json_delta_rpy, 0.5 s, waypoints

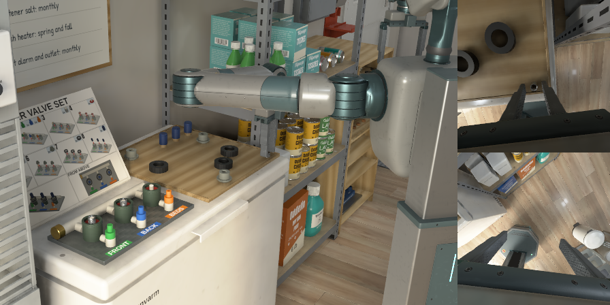R 504 -140 1162, 0 0 -100, 0 -100 0, 128. L 442 326 880, -1 0 -100, 71 -71 0, 40. Base. Camera -1382 915 1691, 89 -22 -40, -23 -97 4

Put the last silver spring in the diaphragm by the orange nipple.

{"right": {"position": {"x": -0.2, "y": 0.1, "z": 0.2}, "rotation": {"roll": 0.1, "pitch": 0.0, "yaw": 0.0}}, "left": {"position": {"x": -0.2, "y": 0.3, "z": -0.7}, "rotation": {"roll": -0.2, "pitch": -0.5, "yaw": 0.0}, "grip": 0.12}, "base": {"forward": 0.1, "left": -0.1, "turn_left": 0.0}}
